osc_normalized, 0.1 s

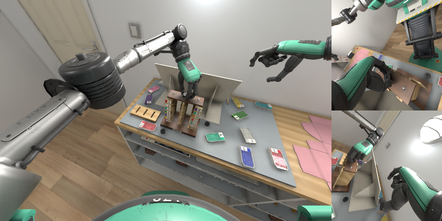R 469 -339 340, 28 22 -94, 72 60 35, 41, tips 15 9 117, 15 86 118, 6 44 75, -10 40 66, -22 39 59. L 483 -86 230, -1 -1 -100, 83 56 -1, 18, tips 15 -32 124, 24 -62 125, 6 -67 125, -10 -42 57, -22 -42 52. Base. Head 0 45. Camera 100 0 540, 67 0 -74, 0 -100 0

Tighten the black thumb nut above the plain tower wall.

[0.000, 0.000, 0.000, 0.000, 0.000, 0.000, 0.14, 0.000, 0.000, 0.000, 0.000, 0.000, 0.000, 0.000, 0.000, 0.000, 0.000, 0.000, 0.000, 0.000, 0.000, 0.000, 0.000, 0.002, 0.002, -0.003, -0.005, 0.003, 0.60, -0.007, 0.009, 0.000, 0.000, 0.000, 0.000, 0.000, 0.000, 0.000, 0.000, 0.000, 0.000, 0.000, 0.000, 0.000, 0.000, 0.000, 0.000, 0.000, 0.000]
